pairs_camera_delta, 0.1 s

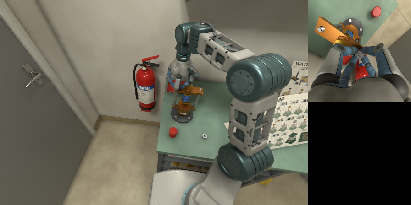R 120 -87 709, 0 63 78, -96 -22 18, 20, tips 0 -19 156, 19 0 157, 0 20 157, -20 0 157. Base. Camera 1559, 0 -63 -78

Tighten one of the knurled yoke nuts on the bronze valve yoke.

position x=+0 y=-1 z=+0 rotation rx=+0.0 ry=+18.9 rz=+23.3 grip=-15 thumb thumb_x=+0 thumb_y=+21 thumb_z=-12 index index_x=-35 index_y=+0 index_z=-23 middle middle_x=+0 middle_y=-34 middle_z=-23 ring ring_x=+33 ring_y=+0 ring_z=-22
